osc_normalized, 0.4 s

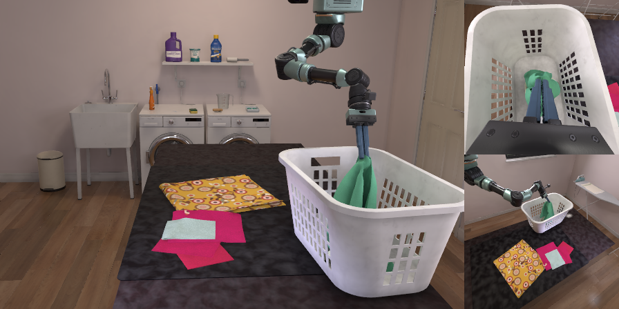R 100 579 1277, 4 55 -84, 100 -7 0, 3. Camera 592 1817 1629, -8 -96 -27, -100 8 2

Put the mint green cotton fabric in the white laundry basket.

[-0.001, 0.001, -0.539, -0.018, -0.003, 0.000, 0.90]
